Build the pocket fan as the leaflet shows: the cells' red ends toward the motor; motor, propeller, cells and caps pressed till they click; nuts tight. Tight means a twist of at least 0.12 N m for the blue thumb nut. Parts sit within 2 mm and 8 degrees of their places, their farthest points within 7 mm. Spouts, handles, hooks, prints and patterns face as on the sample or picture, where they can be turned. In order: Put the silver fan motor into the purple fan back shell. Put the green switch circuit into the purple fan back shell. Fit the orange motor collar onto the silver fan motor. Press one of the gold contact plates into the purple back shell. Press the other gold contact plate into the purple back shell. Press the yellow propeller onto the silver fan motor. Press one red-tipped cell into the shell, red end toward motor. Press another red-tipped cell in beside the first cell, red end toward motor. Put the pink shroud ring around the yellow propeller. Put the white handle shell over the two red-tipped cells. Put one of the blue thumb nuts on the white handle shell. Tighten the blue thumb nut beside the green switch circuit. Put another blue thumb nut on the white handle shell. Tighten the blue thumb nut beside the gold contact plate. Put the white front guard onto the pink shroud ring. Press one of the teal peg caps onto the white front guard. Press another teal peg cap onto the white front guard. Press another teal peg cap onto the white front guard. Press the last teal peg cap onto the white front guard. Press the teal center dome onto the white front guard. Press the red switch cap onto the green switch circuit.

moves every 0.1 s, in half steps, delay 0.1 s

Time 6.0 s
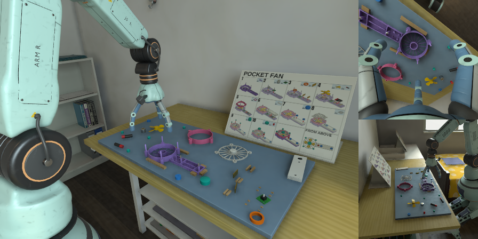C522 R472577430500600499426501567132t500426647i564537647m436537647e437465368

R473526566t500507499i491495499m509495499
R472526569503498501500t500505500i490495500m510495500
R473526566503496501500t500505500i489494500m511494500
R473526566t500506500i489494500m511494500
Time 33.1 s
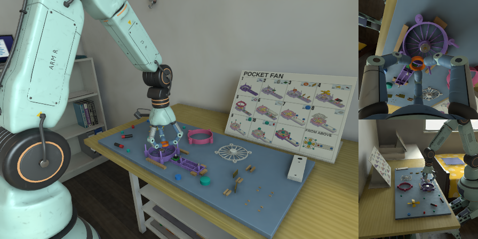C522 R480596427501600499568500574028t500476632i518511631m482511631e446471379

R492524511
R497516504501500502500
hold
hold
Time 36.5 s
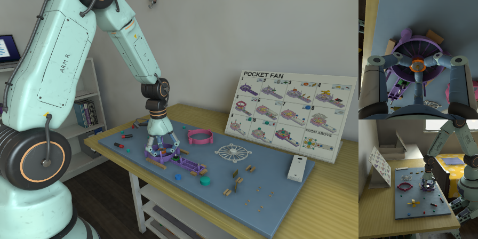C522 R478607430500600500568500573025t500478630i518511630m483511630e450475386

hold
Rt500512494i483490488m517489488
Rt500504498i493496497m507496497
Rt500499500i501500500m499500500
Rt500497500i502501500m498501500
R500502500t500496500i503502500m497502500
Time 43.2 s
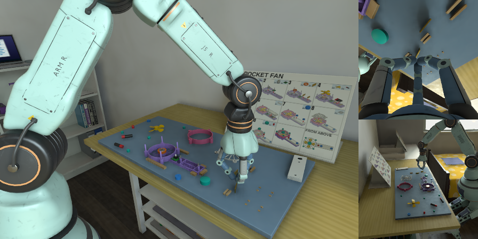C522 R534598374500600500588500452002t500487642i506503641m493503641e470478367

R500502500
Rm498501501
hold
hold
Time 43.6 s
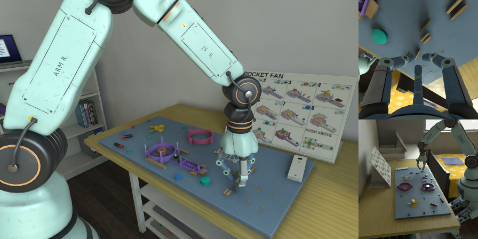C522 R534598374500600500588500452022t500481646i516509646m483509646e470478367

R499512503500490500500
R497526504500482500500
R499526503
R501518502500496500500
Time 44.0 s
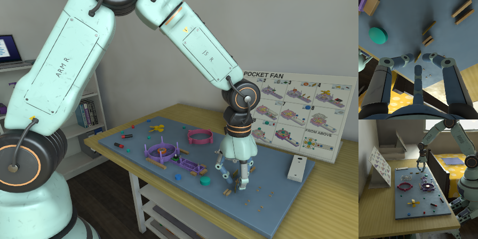C522 R534601374500600500591500459022t500481646i516509646m483509646e471479367

R500512500
R500508500
R500504500
hold
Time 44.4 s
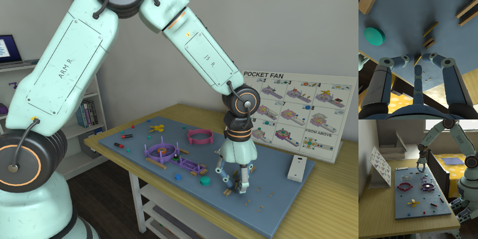C522 R534604374500600500592500460022t500481646i516509646m483509646e473480368

hold
Rt500504500i498499500m502499500
hold
Rm502499500
Rt500504499i498499500m502499500
Rt500505499i498499500m502499500
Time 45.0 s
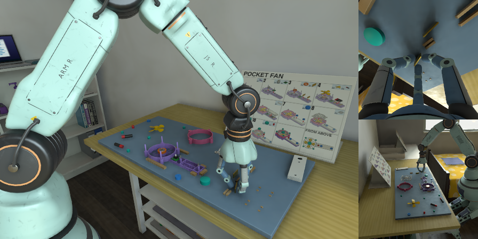C522 R534604374500600500592500460017t500484646i515508646m485508646e473480368

Rt500505499i498499500m502499500
Rt500505499i498499500m502499500
Rt500505498
Rt500505498
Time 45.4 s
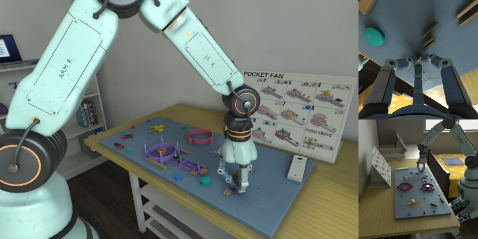C522 R534604374500600500592500460011t500490645i513507646m487507646e473480368

Rt500505498i499499500m502499500
Rt500504499i498498500
Ri499497500m502498500
R498496501m502496500
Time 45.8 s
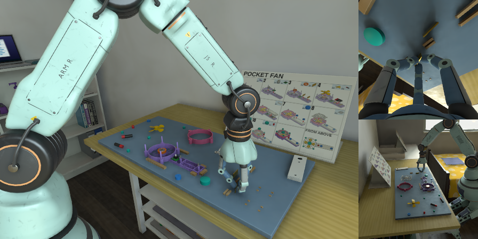C522 R534604374500600500592500460008t500493645i512508647m488508647e473480368

R496476505500502500500i499496499m501496499
R489456513499504498500i498495498m501495498
R462454538497512495500m500496498
R434464567494522494500
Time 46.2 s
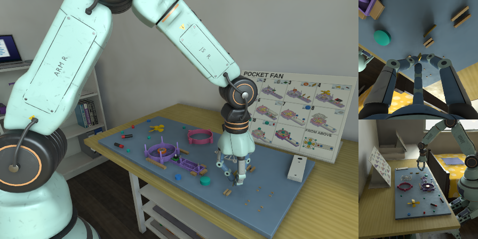C522 R532598377501600499591498458008t500492645i512507647m488507647e470478368

R418476583492528491500
R415488585492530491500
R419498580495528491500
R430508571496524493500
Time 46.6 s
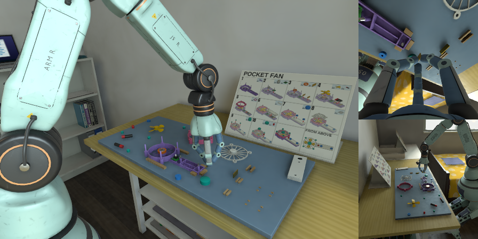C522 R515593394508599493580489440008t500492645i512506647m488507647e455471371

R455520546497516495500
R478530522501510497500
R492526507
R498518501
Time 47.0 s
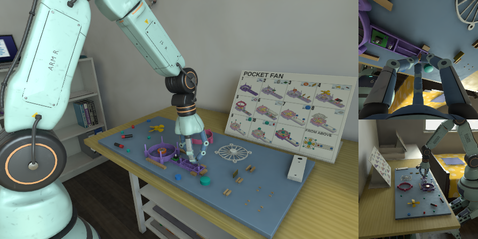C522 R507597403511599490573485433008t500492645i512506647m488507647e452471375

hold
hold
hold
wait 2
R503504501487500510500
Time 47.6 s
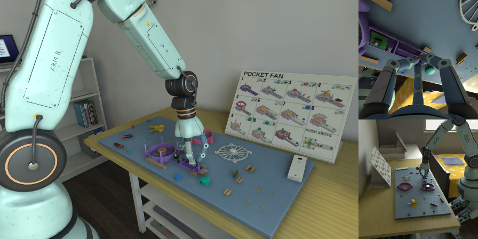C522 R507599403511599490572486432008t500492645i512506647m488507647e454472376

R505508502476500518500
R506508503477500520500
R504506503483500514500
R502504499
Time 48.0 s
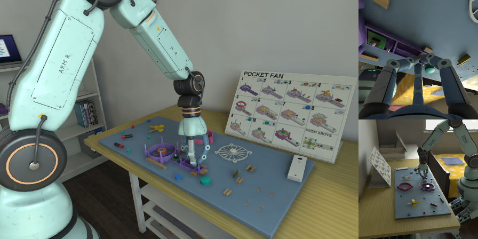C522 R507600403502598480574485434008t500492645i512506647m488507647e459477381

R503502498
hold
R503500498
R502502499505500497500
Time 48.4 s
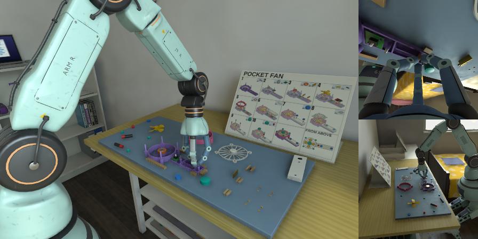C522 R508601402498597474574485435008t500492645i512506647m488507647e461478383

R500502500511500491500
R499500498514500488500
R498500497512500489500
R496500497510500490500
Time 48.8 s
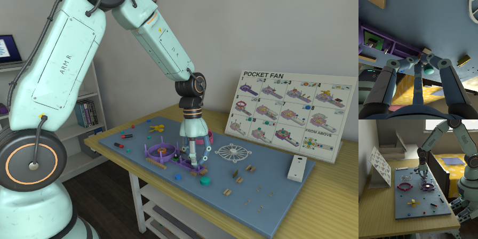C522 R508601403502598480574485434008t500492645i512506647m488506647e459476380

R496502497510500490500
R496502497508500493500
R497504499506500494500
R499504498
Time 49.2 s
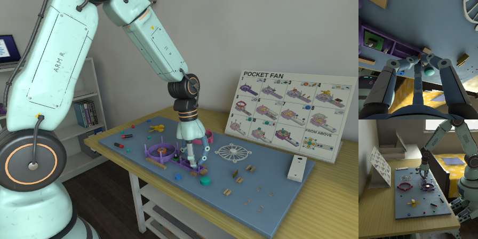C522 R507602402510599488572485433008t500492645i512506647m488506647e456474378

hold
hold
Rt500503499i500501500m501500500
Rt500501500i500501500m501500500
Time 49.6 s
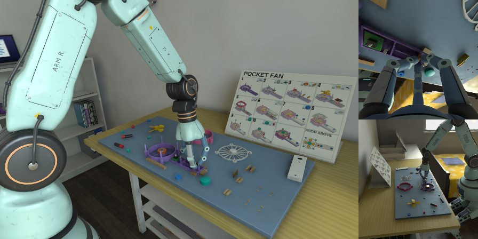C522 R507602402511599489572484433008t500492645i512506647m488506647e455473377

Rt500499500i501500500m499500500
Rt500497500i502500500m498500500
R500500500
Rt500499500i501500500
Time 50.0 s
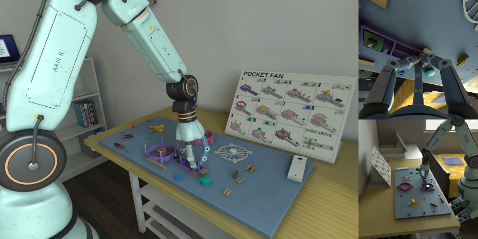C522 R507602402511599489572484433009t500491646i512508647m488508647e455473377

R500498500502500503500i500499500
R502494499511502512500
R503490496521502521500
R503486498516500516500
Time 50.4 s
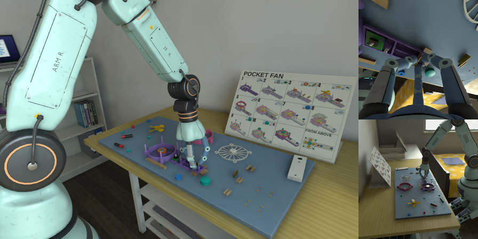C522 R507602402507599493572490432012t500489646i514507647m486508647e456473376

R501486502t500498500m501499500
R496488505t500497501i499500500
R493492504
R495498503
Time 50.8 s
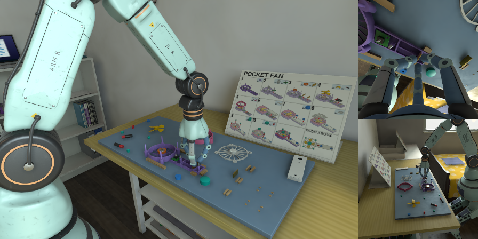C522 R507599402500600500573500431012t500488646i513507647m486507647e456472374

R497502504t500499500m501500500
R498506501
R500508500
R500510500
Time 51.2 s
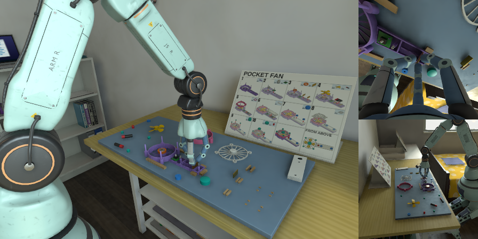C522 R506599403500600500573500431012t500486646i513507647m487507647e455472374

R500514500
R500516500
R500516500
R498520501
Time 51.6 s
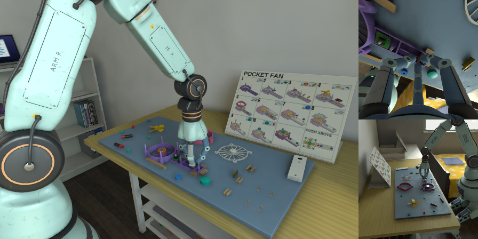C522 R506601403500600500573500431010t500486646i512506646m489506646e457473375

R498522501i503502501m497503501
Ri505504503m495504503
R499516498i507505505m492505505
R499508498i509506506m491506506
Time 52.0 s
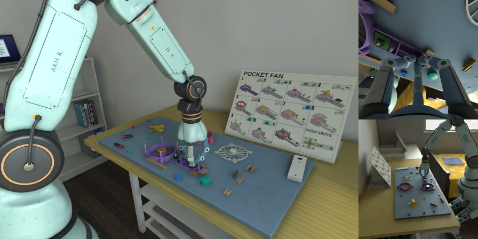C522 R506602403501600500573499431004t500486646i507504643m493504642e457473376

R499502498i510507506m490506506
R499500498i511507506m489506506
R500500500i510506505m490505505
R500502500m491504504
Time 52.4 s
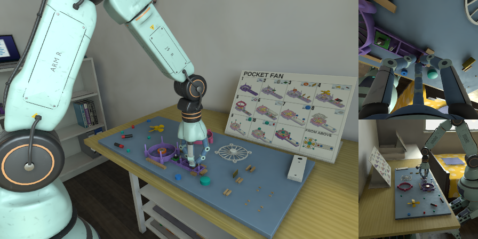C522 R506601403500600500573499431011t500486646i511507646m489507646e456473375

R500504500i506503503
hold
Ri498498499m502499499
R500498500t500496500i500499498m502499498
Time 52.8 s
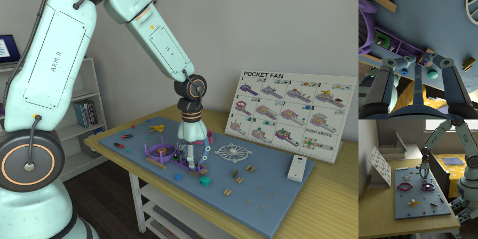C522 R506601403500600500573500431022t500486646i518511649m481511649e457473375

R506484499500488500500t500495500m501499498
R516468496500472500500i501499498m500500498
R525468491500446500500i500499499m500500499
R532480487500420500500i499500499
